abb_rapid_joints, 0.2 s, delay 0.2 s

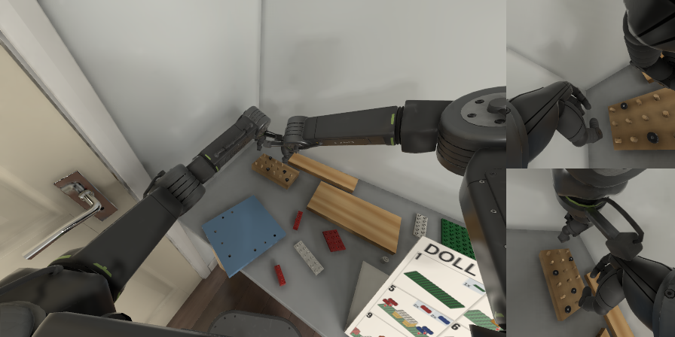R joints 105 17 -124 87 -114 50 -97, 615 -42 893, 0 0 -100, 100 4 0, 10, tips 15 24 90, 15 55 91, 5 37 63, -8 34 56, -18 33 50. L joints 63 3 -48 53 23 -69 28, 703 48 862, 1 8 -100, -99 13 0, 10, tips 14 -24 90, 14 -55 91, 5 -37 62, -8 -34 56, -18 -33 50. Torso joints 673. Base. Camera 134 9 1343, 68 8 -73, 12 -99 0
T_ROB_R: MoveAbsJ [105.3,16.8,-123.8,86.9,-114.0,49.9,-96.6], vmax, fine, tool0;
T_ROB_R: g_MoveTo 9.9;
T_ROB_R: Set_thumb [14.7,23.6,90.4];
T_ROB_R: Set_index [14.6,55.4,91.4];
T_ROB_R: Set_middle [5.2,36.7,62.6];
T_ROB_R: Set_ring [-8.2,34.0,55.6];
T_ROB_R: Set_little [-18.3,32.7,50.2];
T_ROB_L: MoveAbsJ [62.9,3.5,-48.5,52.7,23.1,-69.0,27.7], vmax, fine, tool0;
T_ROB_L: g_MoveTo 9.8;
T_ROB_L: Set_thumb [14.4,-23.6,90.2];
T_ROB_L: Set_index [14.5,-55.4,91.3];
T_ROB_L: Set_middle [5.5,-36.6,62.1];
T_ROB_L: Set_ring [-8.3,-34.1,55.5];
T_ROB_L: Set_little [-18.3,-32.7,49.8];
Set_torso [673.5];
Set_base [0.0,0.0,0.0];

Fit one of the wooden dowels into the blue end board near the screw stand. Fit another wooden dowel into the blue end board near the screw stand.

T_ROB_R: MoveAbsJ [97.6,14.7,-126.1,82.9,-122.2,46.6,-91.1], vmax, fine, tool0;
T_ROB_R: g_MoveTo 9.8;
T_ROB_R: Set_thumb [14.8,23.4,90.5];
T_ROB_R: Set_index [14.6,55.6,91.5];
T_ROB_R: Set_middle [5.4,36.4,62.6];
T_ROB_R: Set_ring [-8.2,34.0,54.9];
T_ROB_R: Set_little [-17.8,32.7,49.4];
T_ROB_L: MoveAbsJ [60.2,1.6,-47.2,48.5,18.8,-65.8,37.9], vmax, fine, tool0;
T_ROB_L: Set_thumb [14.4,-23.4,90.3];
T_ROB_L: Set_index [14.3,-55.5,91.3];
T_ROB_L: Set_middle [5.3,-36.2,62.2];
T_ROB_L: Set_ring [-8.8,-33.9,55.6];
T_ROB_L: Set_little [-18.0,-33.4,49.9];
Set_base [0.0,-0.1,0.0];
